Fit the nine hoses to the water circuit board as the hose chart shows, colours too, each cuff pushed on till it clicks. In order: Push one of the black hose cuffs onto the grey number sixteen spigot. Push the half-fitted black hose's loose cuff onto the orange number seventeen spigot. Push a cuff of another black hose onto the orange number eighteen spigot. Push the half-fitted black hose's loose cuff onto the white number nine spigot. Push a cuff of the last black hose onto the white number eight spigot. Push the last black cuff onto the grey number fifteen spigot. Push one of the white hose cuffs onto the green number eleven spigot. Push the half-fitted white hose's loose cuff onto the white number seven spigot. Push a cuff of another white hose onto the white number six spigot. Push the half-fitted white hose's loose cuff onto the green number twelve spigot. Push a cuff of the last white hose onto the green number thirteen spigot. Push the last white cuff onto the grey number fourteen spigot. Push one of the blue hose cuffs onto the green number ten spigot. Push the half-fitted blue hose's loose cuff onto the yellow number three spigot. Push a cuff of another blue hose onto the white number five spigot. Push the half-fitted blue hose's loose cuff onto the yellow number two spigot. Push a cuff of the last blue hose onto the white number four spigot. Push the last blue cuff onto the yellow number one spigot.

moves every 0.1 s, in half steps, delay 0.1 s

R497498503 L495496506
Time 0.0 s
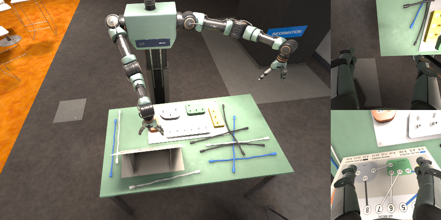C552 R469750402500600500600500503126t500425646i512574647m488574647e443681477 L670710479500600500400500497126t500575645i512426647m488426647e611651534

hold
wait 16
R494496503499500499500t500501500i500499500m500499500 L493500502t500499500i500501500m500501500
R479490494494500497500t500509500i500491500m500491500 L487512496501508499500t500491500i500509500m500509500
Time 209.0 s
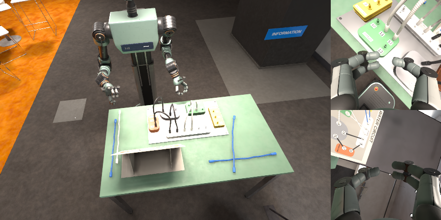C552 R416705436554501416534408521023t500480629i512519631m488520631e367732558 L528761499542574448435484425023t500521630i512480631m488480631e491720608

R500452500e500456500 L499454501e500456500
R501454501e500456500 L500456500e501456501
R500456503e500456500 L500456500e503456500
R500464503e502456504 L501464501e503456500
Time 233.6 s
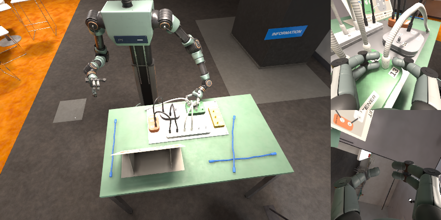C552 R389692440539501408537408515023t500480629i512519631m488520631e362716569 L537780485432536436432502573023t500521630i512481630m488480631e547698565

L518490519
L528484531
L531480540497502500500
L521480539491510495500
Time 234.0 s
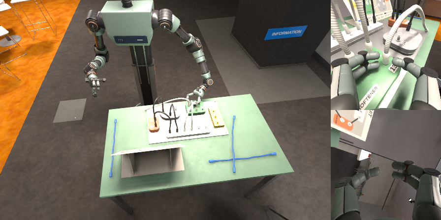C552 R389692440539501408537408515023t500480629i512519631m488520631e362716569 L541779489432536436432502573023t500521630i512481630m488480631e548696566

L503486532485520486500
L490490526481526482500
L481492523481528482500
L478496524481528482500
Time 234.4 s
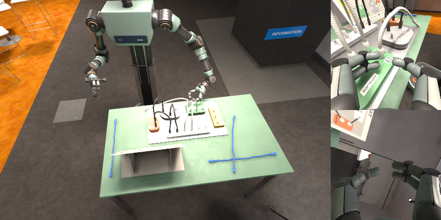C552 R389692440539501408537408515023t500480629i512519631m488520631e362716569 L543776496428536441441513580023t500521630i512481630m488480631e551693568

L478498526482528481500
L477500528482528481500
L474500528484528482500
L471504528484528482500
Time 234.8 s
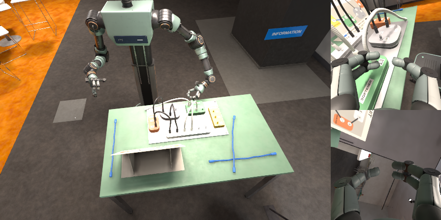C552 R389692440539501408537408515023t500480629i512519631m488520631e362716569 L538776501422539451460531587023t500521630i512481630m488480631e552692569

L471506528484528482500
L471506528482528481500
L470506529482528481500
L469508528482528481500
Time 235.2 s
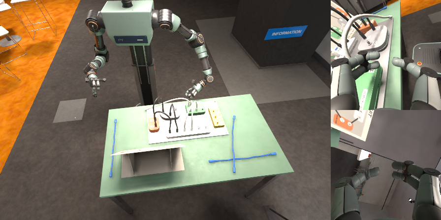C552 R389692440539501408537408515023t500480629i512519631m488520631e362716569 L533777507419544461482545588023t500521630i512481630m488480631e553690571

L467510530484528482500
L466508528484528482500
L466508528482528481500
L466508525482526481500
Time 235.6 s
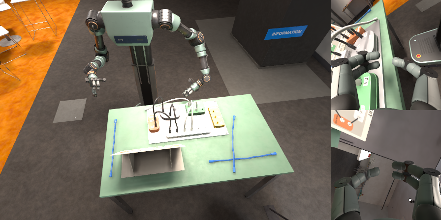C552 R389692440539501408537408515023t500480629i512519631m488520631e362716569 L526780513418550472506556583023t500521630i512481630m488480631e553688574

L464508524482526481500
L463504523481526480500
L463502520479524481500
L465500517480522484500
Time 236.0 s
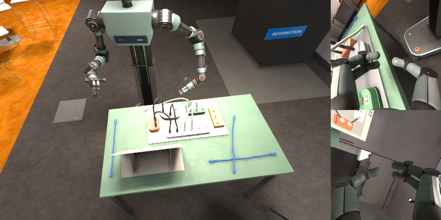C552 R389692440539501408537408515023t500480629i512519631m488520631e362716569 L519782518421558480529564571023t500521630i512481630m488480631e553686578

L469500513482518487500
L475498509487514488500
L483498506490510491500
L490498505
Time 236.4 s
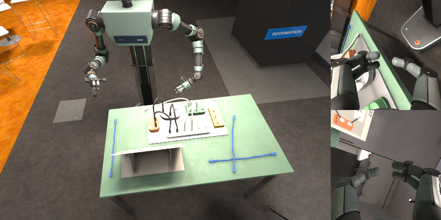C552 R389692440539501408537408515023t500480629i512519631m488520631e362716569 L513782520425564482544568558023t500521630i512481630m488480631e553684582

L496498502
hold
hold
B500497496
B501486484
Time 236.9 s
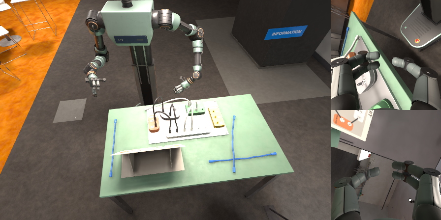C552 R389692440539501408537408515023t500480629i512519631m488520631e362716569 L512782521426565482547569555023t500521630i512481630m488480631e553683583

B503471467
B504456451
B503445438
B503438431
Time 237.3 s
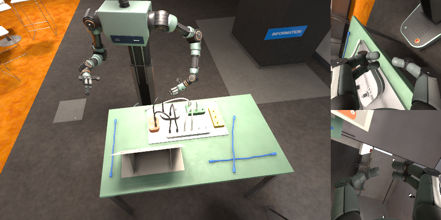C552 R371691444531501405539409512023t500480629i512519631m488520631e351716575 L500782515424564488551569551023t500521630i512481630m488480631e544683573

B503436427
B503440431
B502446438
B502458451
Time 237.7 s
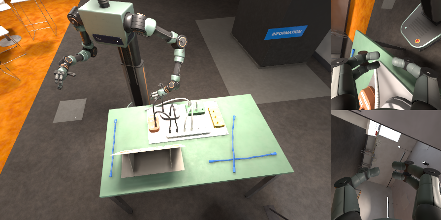C552 R318692461512501401539408504023t500480629i512519631m488520631e329716593 L459782504424565503561569540023t500521630i512481630m488480631e517683553

B502472467
B501487484
hold
hold
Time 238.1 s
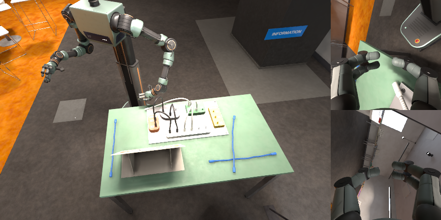C552 R294692475502501400539408500023t500480629i512519631m488520631e319716604 L439781503425565511565568533023t500521630i512481630m488480631e501683545

hold
hold
hold
hold
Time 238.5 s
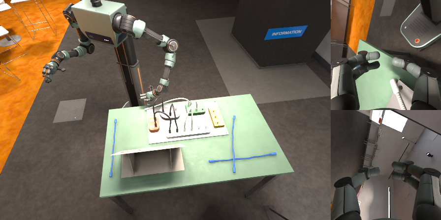C552 R298692473502501400540408500023t500480629i512519631m488520631e320716603 L442782502425565511564569534023t500521630i512481630m488480631e502683545

hold
hold
hold
L499500501494506497500t500502500i500498500m500498499
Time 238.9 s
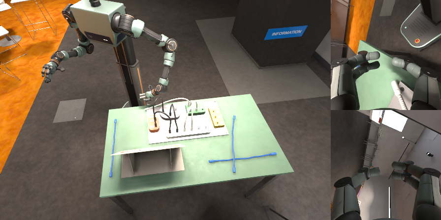C552 R296692474502501400540408500023t500480629i512519631m488520631e320716604 L441782503425565511564569534023t500521630i512481630m488480631e502683545

L496500502490514496500
L494500500487520493500
L496502499484522491500m500499500
L496502499481526491500
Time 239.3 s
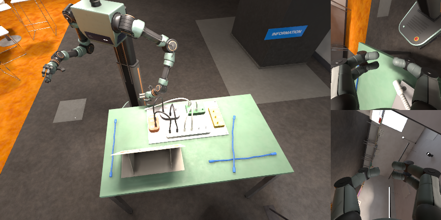C552 R296692474502501400540408500023t500480629i512519631m488520631e320716604 L440782503427567513568569525026t500522629i512479630m488479630e502684544

L497502497480528492500
L497502494480530492500
L497502494480530489500
L498502493480530489500
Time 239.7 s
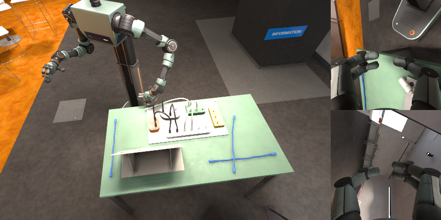C552 R296692474502501400540408500023t500480629i512519631m488520631e320716604 L440783502434574517575566501027t500523629i512479630m488479630e502684543

L500502492480532489500
L501500490481532491500
L501500490481530491500
L504500490481530491500
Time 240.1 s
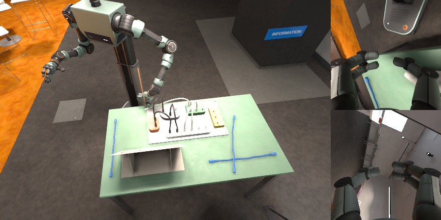C552 R296692474502501400540408500023t500480629i512519631m488520631e320716604 L440784500444581520577559475027t500523629i512479630m488479630e501685542

L504502490483532489500
L504500487483532489500
L505500486483530489500
L507500487481532488500
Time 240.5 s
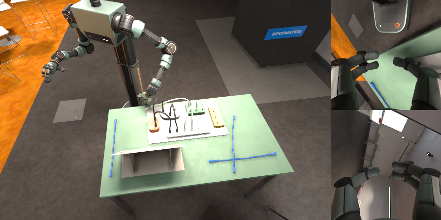C552 R296692474502501400540408500023t500480629i512519631m488520631e320716604 L441785497454586520572550452027t500523629i512479630m488479630e500687541

L507498487481530488500
L507498487483530489500
L507498487483532489500
L508498486481532488500
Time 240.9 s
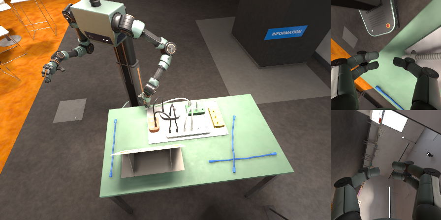C552 R296692474502501400540408500023t500480629i512519631m488520631e320716604 L443785494465592517563537431027t500523629i512479630m488479630e499688541

L506496484481532488500
L506496484481530488500
L508496486482530487500
L508496486482530487500
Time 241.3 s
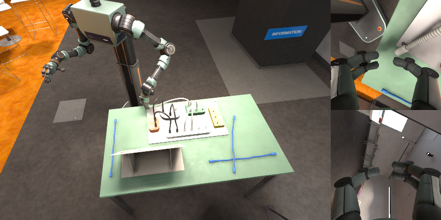C552 R296692474502501400540408500023t500480629i512519631m488520631e320716604 L445785491476596512547522415027t500523629i512479630m488479630e498689541

L508496486482530487500
L507496487484528488500
L508496488485524489500
L505496491488518492500
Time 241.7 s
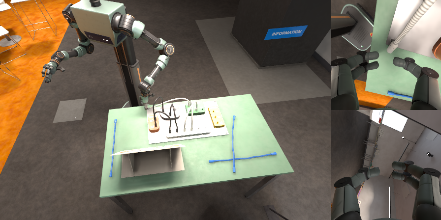C552 R296692474502501400540408500023t500480629i512519631m488520631e320716604 L447784487487599504530508405027t500523629i512479630m488479630e496691543

L504496496490514493500
L501498499
hold
hold
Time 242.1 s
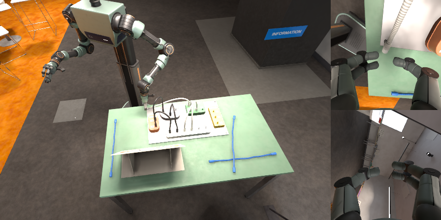C552 R296692474502501400540408500023t500480629i512519631m488520631e320716604 L448784486491600498520500402027t500523629i512479630m488479630e496691545

L504502501500508494500
L507504501502518489500
L510506501502524486500
L511508502501526484500
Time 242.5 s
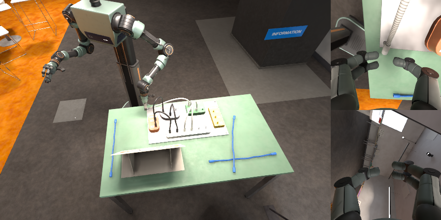C552 R296692474502501400540408500023t500480629i512519631m488520631e320716604 L449785486495600499514500401027t500523629i512479630m488479630e494693545

L511516502501526484500
L510522501501524484500
L507528501501516490500
L504530501
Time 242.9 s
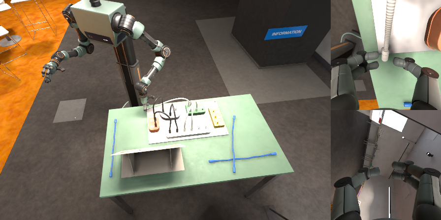C552 R296692474502501400540408500023t500480629i512519631m488520631e320716604 L451788486505600500497500400027t500523629i512479630m488479630e488699547

L501528501
L500520503
L500510503
hold
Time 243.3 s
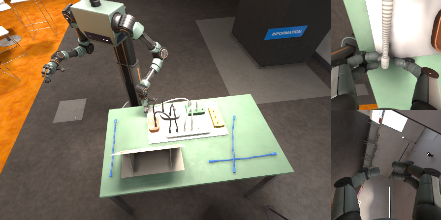C552 R296692474502501400540408500023t500480629i512519631m488520631e320716604 L452793486507600500494501400027t500523629i512479630m488479630e483702549

L500498500
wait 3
Lt500494500i500505500m500505500
hold
hold
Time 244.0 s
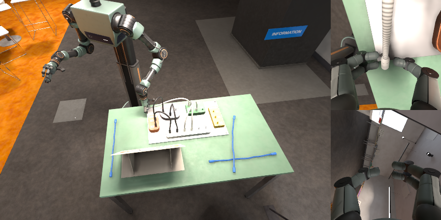C552 R296692474502501400540408500023t500480629i512519631m488520631e320716604 L452794486507600500494500400025t500522630i512480630m488479630e483702549

Lt500497500i500505500m500505500
Lt500498500i500504500m500505500
Lt500498500i500505500m500505500
Lt500502500i500505500m500499500
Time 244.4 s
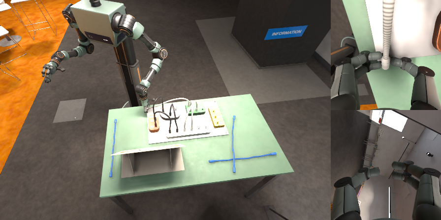C552 R296692474502501400540408500023t500480629i512519631m488520631e320716604 L452794486507600500494500400014t500516630i512485630m488485631e483702549

Lt500498498i500502499m500502499
Lt500491494i500505496m500506496
Lt500486491i500508494m500511494
L499494501t500490494i500507496m500508496
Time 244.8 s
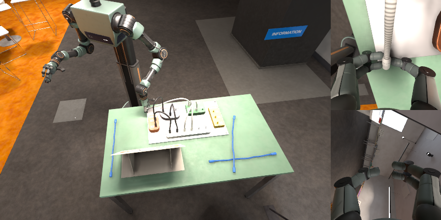C552 R296692474502501400540408500023t500480629i512519631m488520631e320716604 L452794486507600500494500400012t500516629i512488630m488487630e483702549

L499486501t500491496i500508497m500509497
L499474501t500490495i500508496m500509496
L499460501i500509496
L499452501t500489494i500510495m500510495
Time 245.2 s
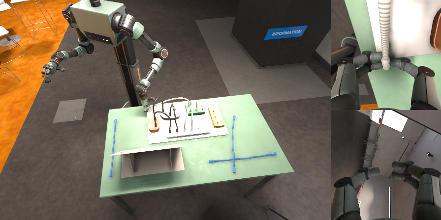C552 R296692474502501400540408500023t500480629i512519631m488520631e320716604 L452791486507600500494500400010t500514628i512488630m488487630e485701548

L501454501
L499468501m500511495
L499484501t500488494i500510495
Li500511495
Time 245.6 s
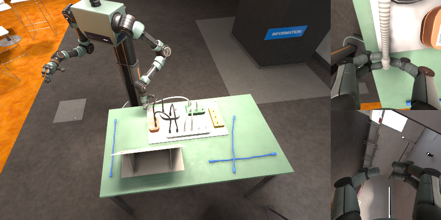C552 R296692474502501400540408500023t500480629i512519631m488520631e320716604 L452783486507600500494500400009t500514628i512488630m488487630e490696546

Lt500487493m500511494
Lm500512494
L509498502498502496500t500487492i500512493
L524496506495506490500t500486492m500513493
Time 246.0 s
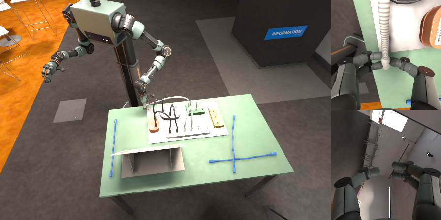C552 R296692474502501400540408500023t500480629i512519631m488520631e320716604 L451783486507600500494500400009t500514628i512488630m488487630e491696546

L541494511492510482500
L553494516491514478500i500513493
L563492520491516475500
L572492523490518472500
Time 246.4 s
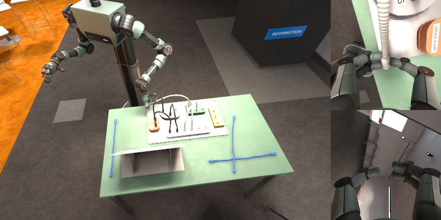C552 R296692474502501400540408500023t500480629i512519631m488520631e320716604 L459782487517598495487497401009t500514628i512488630m488487630e493693549

L576492524490520469500
L576492524490520469500
L579492521490520469500
L580490519492522468500
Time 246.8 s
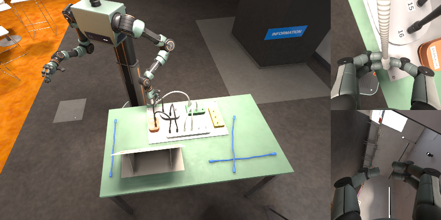C552 R296692474502501400540408500023t500480629i512519631m488520631e320716604 L475781491535592485473494404009t500514628i512488630m488487630e498687553

L580490514490522466500
L578490510490522466500
L577490503490520469500
L573486497490520469500
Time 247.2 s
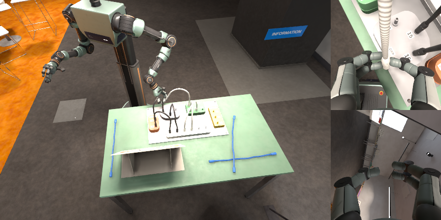C552 R296692474502501400540408500023t500480629i512519631m488520631e320716604 L491779493552581472458496410009t500514628i512488630m488487630e500681558

L570484489490520469500
L564484480489522468500
L555482469487524469500
L544480461489522471500
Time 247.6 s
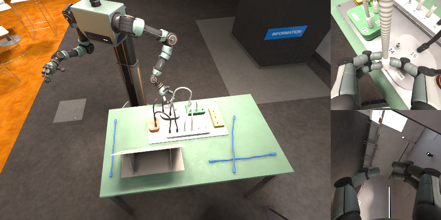C552 R296692474502501400540408500023t500480629i512519631m488520631e320716604 L506776491562566459444501417009t500514628i512488630m488487630e501679559

L532480453489522474500
L518480451489520476500
L507480454491516481500
L498482460492512485500
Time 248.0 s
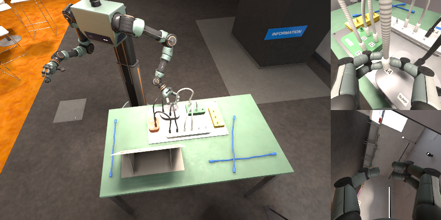C552 R296692474502501400540408500023t500480629i512519631m488520631e320716604 L514771481566550444433506426009t500514628i512488630m488487630e500681558

L496488472495508490500
L495494487497506494500
L499496499499502499500
L500498503
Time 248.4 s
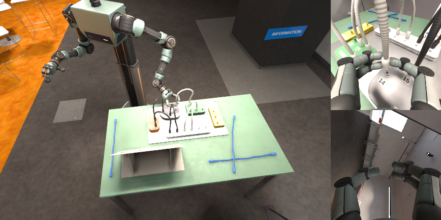C552 R296692474502501400540408500023t500480629i512519631m488520631e320716604 L513769475566543438429509431009t500514628i512488630m488487630e499683557

hold
hold
L499514501
L497528500
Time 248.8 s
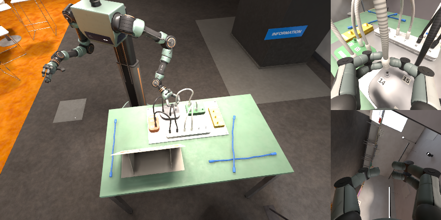C552 R296692474502501400540408500023t500480629i512519631m488520631e320716604 L513769475566543438429509431009t500514628i512488630m488487630e499683557

L496532502501502499500
L497526503
L499520501
L499516501501500501500
